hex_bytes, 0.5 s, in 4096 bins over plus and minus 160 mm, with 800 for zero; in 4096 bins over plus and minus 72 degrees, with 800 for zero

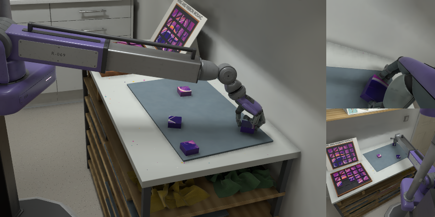R 365 790 1271, 0 100 0, 97 0 -25, 45, tips 15 15 122, 24 75 123, 7 75 123, -8 30 73, -16 31 64. Base. Camera 827, 3 50 87, 100 -5 0

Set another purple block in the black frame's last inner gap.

8017FC657800800800AE88008008008008008007F77F28008047EB7B97F67F57C1800800800
